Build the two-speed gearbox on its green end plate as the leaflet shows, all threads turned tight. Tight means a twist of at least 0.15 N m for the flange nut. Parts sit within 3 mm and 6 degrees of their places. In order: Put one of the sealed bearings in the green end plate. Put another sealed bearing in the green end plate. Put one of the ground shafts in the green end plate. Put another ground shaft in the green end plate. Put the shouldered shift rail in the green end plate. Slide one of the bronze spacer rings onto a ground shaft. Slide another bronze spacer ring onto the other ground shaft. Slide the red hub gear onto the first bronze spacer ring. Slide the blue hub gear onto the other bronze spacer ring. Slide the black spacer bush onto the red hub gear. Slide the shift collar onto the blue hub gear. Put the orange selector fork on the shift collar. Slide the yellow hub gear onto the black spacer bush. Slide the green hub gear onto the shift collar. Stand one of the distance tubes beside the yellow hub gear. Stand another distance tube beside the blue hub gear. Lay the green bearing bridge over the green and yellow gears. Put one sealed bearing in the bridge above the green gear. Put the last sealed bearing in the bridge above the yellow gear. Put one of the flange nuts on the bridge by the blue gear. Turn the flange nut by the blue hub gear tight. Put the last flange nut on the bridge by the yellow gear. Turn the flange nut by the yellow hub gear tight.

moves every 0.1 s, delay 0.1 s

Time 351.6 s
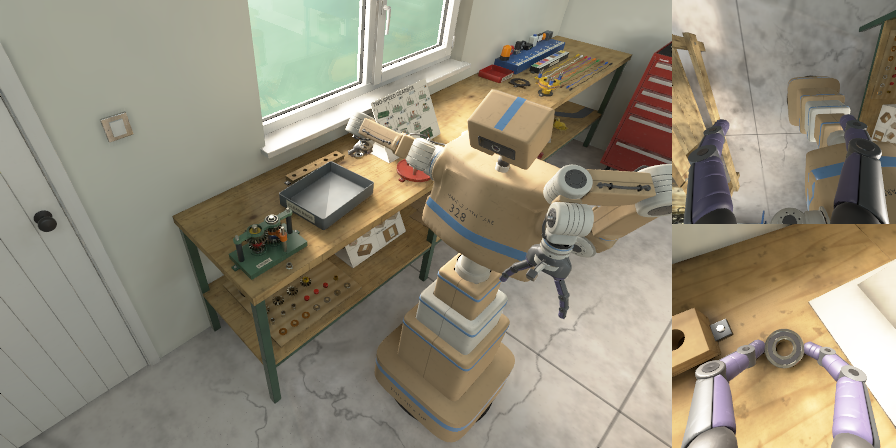C542 R527786699486577563598500522043t500471646i500530646e522699613 L614699407500600500432500573126t500575646i500426647e667635424

Rt500515496i500478494
Ri500479494
hold
R501497499
R500491498
R499483495500499500500
R494480486500497500500
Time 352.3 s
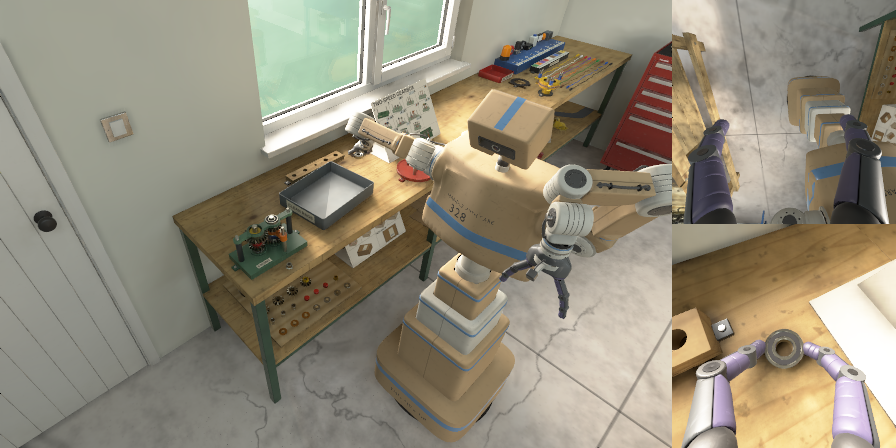C542 R527785699486577563598500522041t500471646i500529646e521698613 L614699407500600500432500573126t500575646i500426647e667635424

R489480477500494500500
R484481468500492500500
R481480461500491500500
R479480459500491500500e485478473
R479481458500490500500e487478471
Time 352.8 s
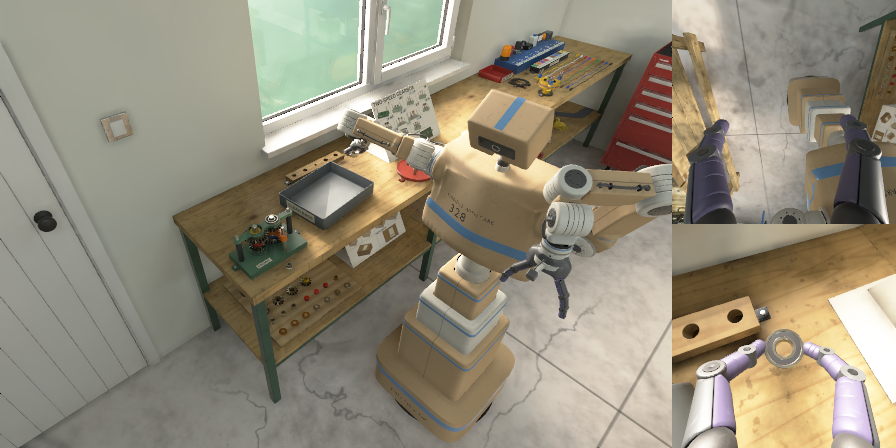C542 R519775685479577561594500533041t500471646i500529646e513690601 L614699407500600500432500573126t500575646i500426647e667635424

R478481457499490500500
R478481457499490500500
R478484457499490500500
R478487457500489500500
R477489456500489500500
